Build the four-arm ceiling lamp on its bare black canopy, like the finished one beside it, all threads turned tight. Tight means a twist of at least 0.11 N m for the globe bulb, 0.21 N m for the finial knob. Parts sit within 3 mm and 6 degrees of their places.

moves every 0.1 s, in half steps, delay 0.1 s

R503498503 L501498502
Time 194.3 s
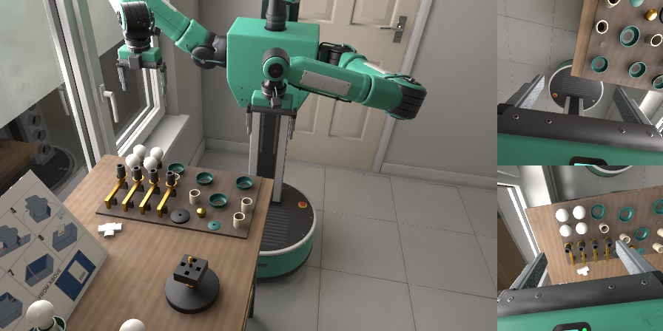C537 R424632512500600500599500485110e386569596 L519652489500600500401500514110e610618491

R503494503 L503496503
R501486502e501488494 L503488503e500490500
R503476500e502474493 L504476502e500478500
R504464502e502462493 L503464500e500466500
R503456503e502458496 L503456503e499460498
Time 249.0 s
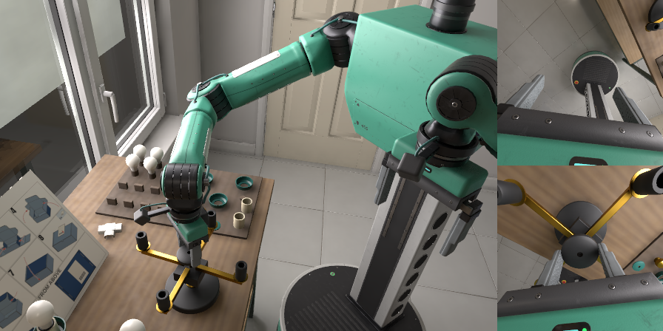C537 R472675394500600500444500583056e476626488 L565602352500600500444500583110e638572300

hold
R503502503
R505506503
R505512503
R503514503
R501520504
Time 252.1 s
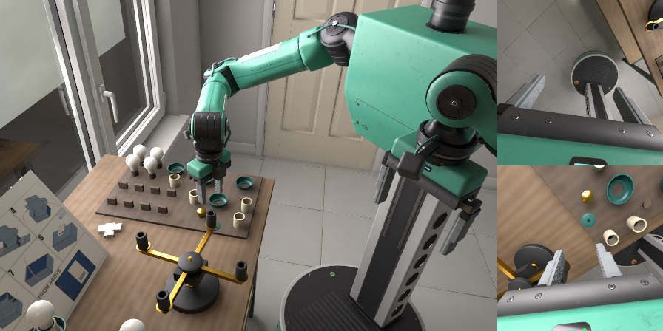C537 R480674442500600500567500574051e482630533 L565602352500600500444500583110e638572300

R506598526500520500500
R503598513500510500500
R504582505
R503560503
R504532502
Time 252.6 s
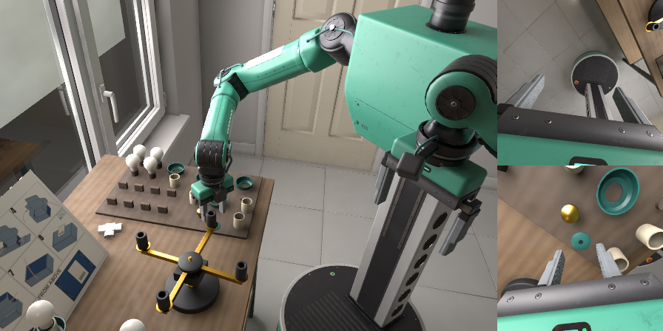C537 R481698447501600500577500564051e490637541 L565602352500600500444500583110e638572300

R501510502
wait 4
R503498500
hold
R503498500
hold
hold
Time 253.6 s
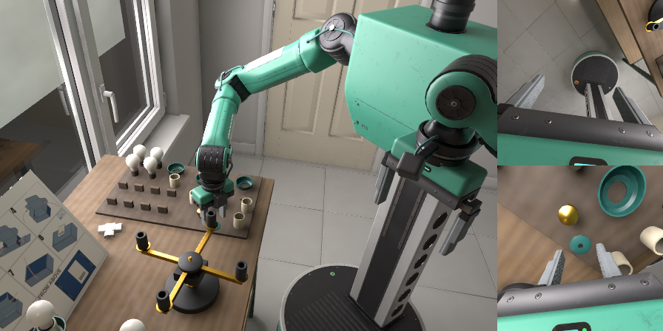C537 R481701447500600500577500564051e491639540 L565602352500600500444500583110e638572300

hold
R501508502
R501518504
R501526504
R503524503
R501516502
R501508502
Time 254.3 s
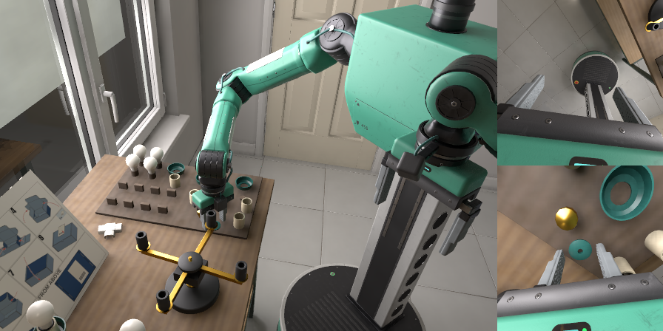C537 R481706447500600500577500564051e492640540 L565602352500600500444500583110e638572300

hold
hold
R501498502500500500481
hold
hold
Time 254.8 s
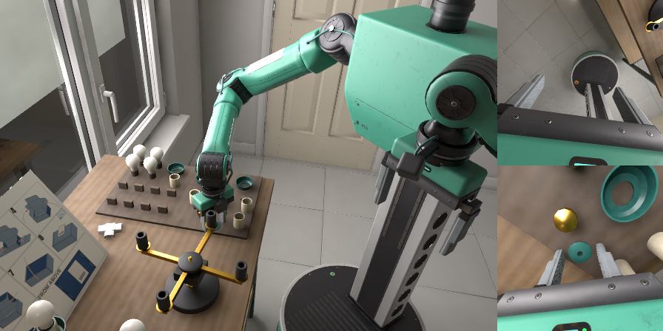C537 R481707447500600500577500564046e492641540 L565602352500600500444500583110e638572300

hold
R500492500
R502468499500500500494
R503440500
R501414502e478468502
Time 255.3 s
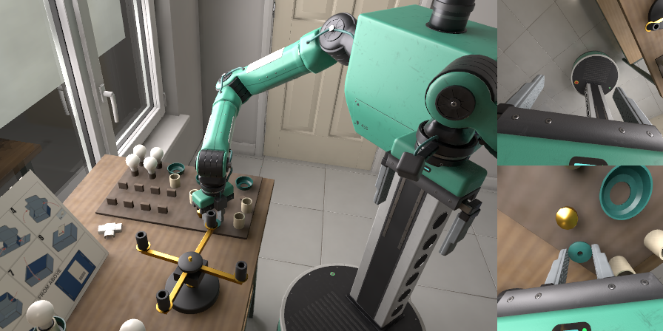C537 R481703447500600500577500564037e492640540 L565602352500600500444500583110e638572300

R502398499
R499392493
R499396483
R496406460
R491422435
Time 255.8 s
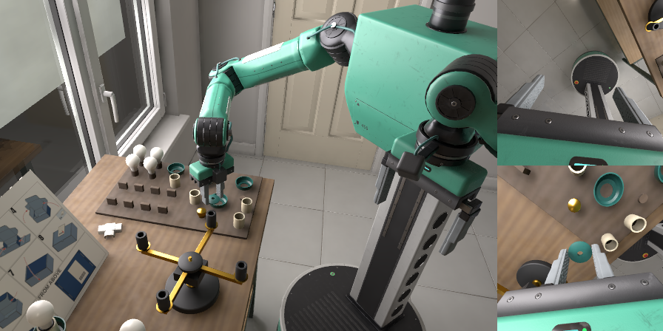C537 R481677445500600500577500564037e486632539 L565602352500600500444500583110e638572300

R487442415
R487460405
R487478399e474488392
R486490398e475474397
R483502397e485482399
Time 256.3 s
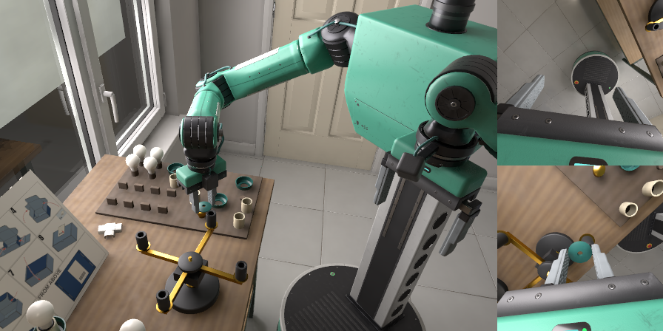C537 R477665421500600501576499564037e478631515 L565602352500600500444500583110e638572300

R485514399
R486526403
R489536414
R492542442
R496540473
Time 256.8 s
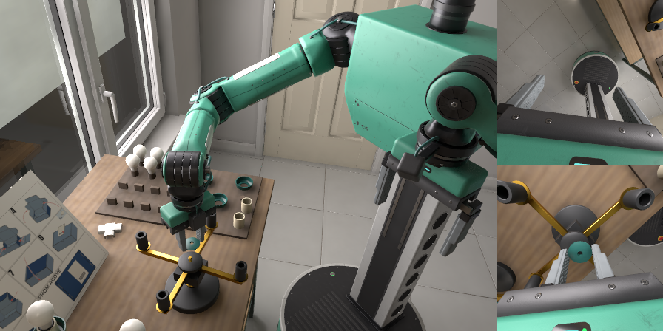C537 R473671395501600501576499565037e478630490 L565602352500600500444500583110e638572300

R498526494
hold
hold
hold
hold
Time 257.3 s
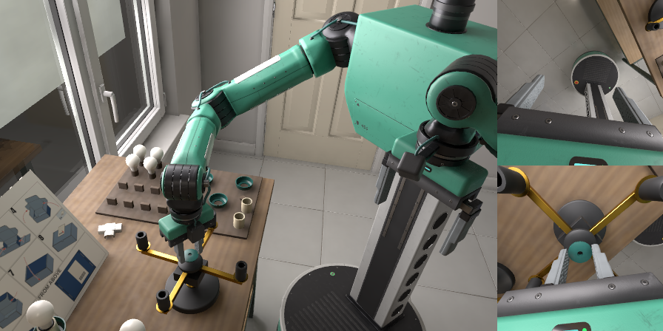C537 R473675393500600500576500564037e479631487 L565602352500600500444500583110e638572300

hold
R501500504
hold
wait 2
R501502504
R499506506
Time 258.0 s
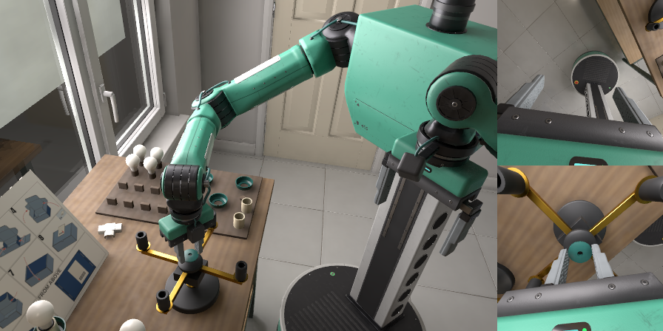C537 R473676393500600500576500564037e479631487 L565602352500600500444500583110e638572300

R501510504
R501512504
R501514502
R500516503
hold
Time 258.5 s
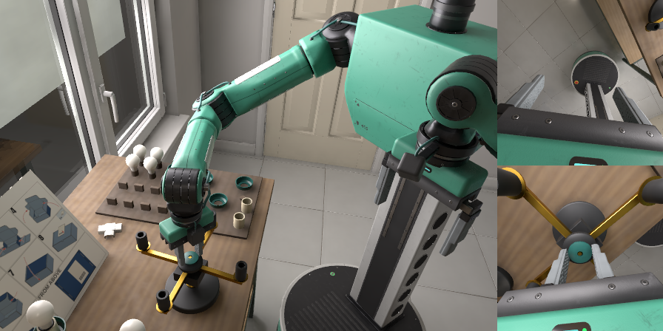C537 R473679394500600500576500564037e480633487 L565602352500600500444500583110e638572300

hold
hold
R503500503500500500510
hold
hold
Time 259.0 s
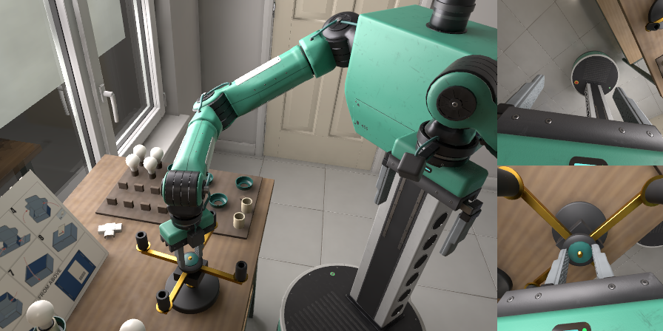C537 R473680394500600500576500564040e480633488 L565602352500600500444500583110e638572300

hold
R500486510500492500500
R501462523500478500500
R497446541500456500500
R497448562500434500500
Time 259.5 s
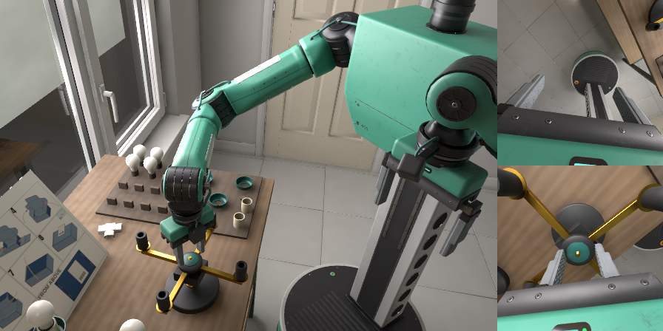C537 R473677396500600500572500570047e479631489 L565603352500600500444500583110e638572300

R500458575500420500494
R501468580500416500500
R499476578500416500500
R498482577500418500500
R498488577500418500500
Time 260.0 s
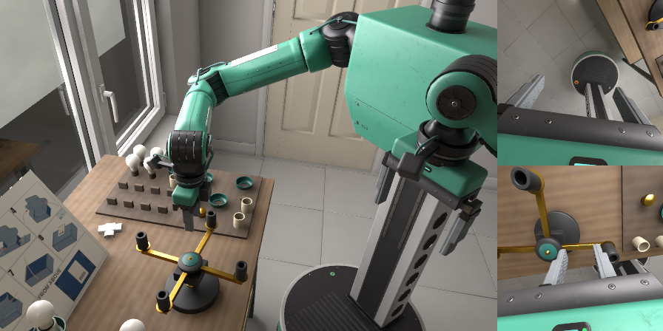C537 R472667414499600500511500599041e474623507 L565602352500600500444500583110e638572300

R499494578500416500500
R499500578500416500500
R499506578500416500500
R498516577500416500500
R498524577500416500500
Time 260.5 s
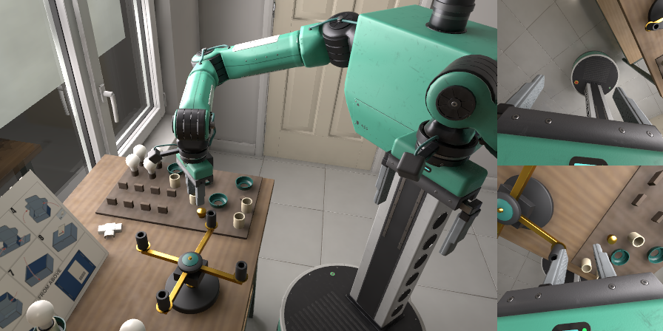C537 R471666434499600499439500579041e474616528 L565602352500600500444500583110e638572300

R498538577500418500500
R500556575500418500500
R500576567500428500500
R501590551500446500500
R501590533500466500500
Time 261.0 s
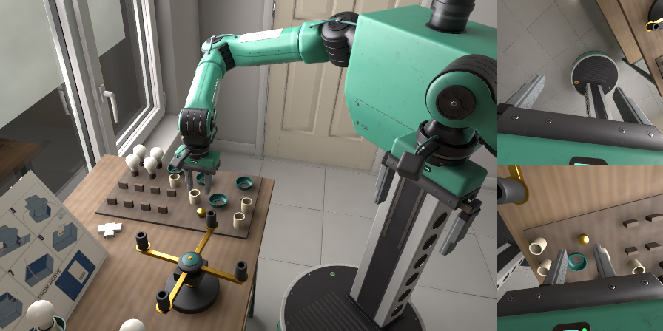C537 R471679453500600499402500518041e480613546 L565602352500600500444500583110e638572300

R503576516501482502500
R501550504
R501522502
hold
hold
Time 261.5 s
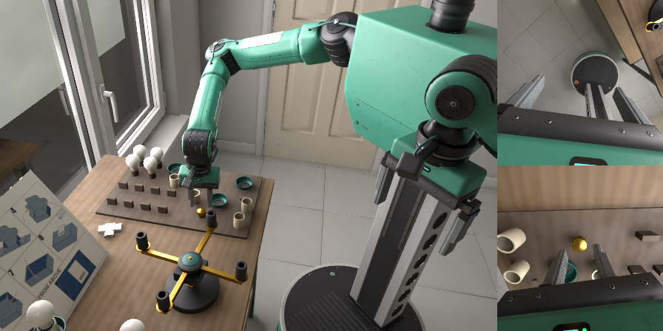C537 R470696457500600500400500502041e483618548 L565602352500600500444500583110e638572300

hold
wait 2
R502496499
hold
R502498499
hold
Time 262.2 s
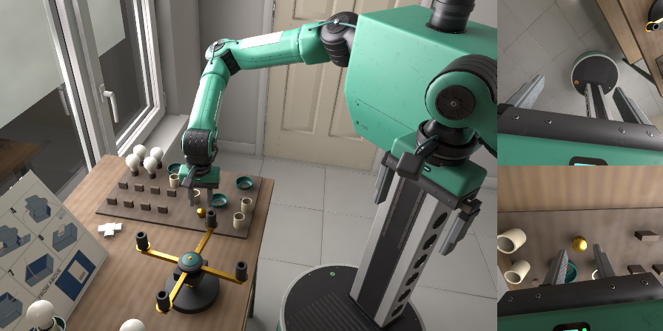C537 R470696457500600500400500502041e483618548 L565602352500600500444500583110e638572300

hold
R503514500
R504530499e498508488
R503538500
R501534502
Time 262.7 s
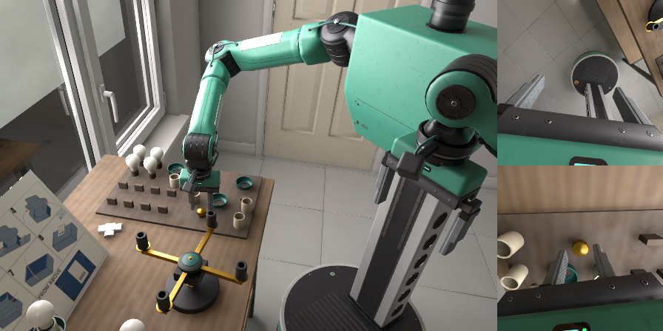C537 R471700457499600500400500502041e483619547 L565602352500600500444500583110e638572300

R503524500
R503510500
R501502502
R501500502500500500479
hold
